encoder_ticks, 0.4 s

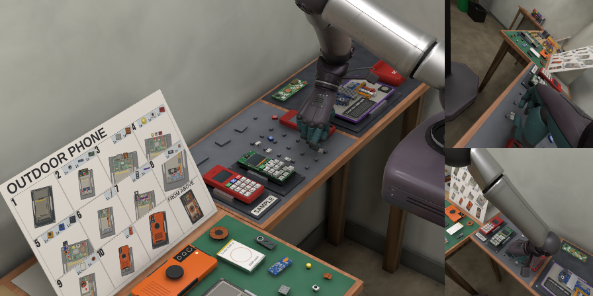R joints -6 68 -43 97 -109 -81 6, 430 -87 23, 0 1 -100, -17 99 0, 8, tips 17 31 106, 18 64 108, 6 44 74, -10 40 66, -22 39 59. Torso joints 757. Base. Camera -335 1189 1071, 52 -62 -58, -78 -63 -2
1985,2818,1564,3152,806,1131,2121,8,17,31,106,18,64,108,6,44,74,-10,40,66,-22,39,59,757,0,0,2048

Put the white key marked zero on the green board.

1994,2837,1572,3142,813,1139,2112,8,17,31,106,17,64,108,6,43,74,-10,40,67,-21,39,60,757,0,0,2048
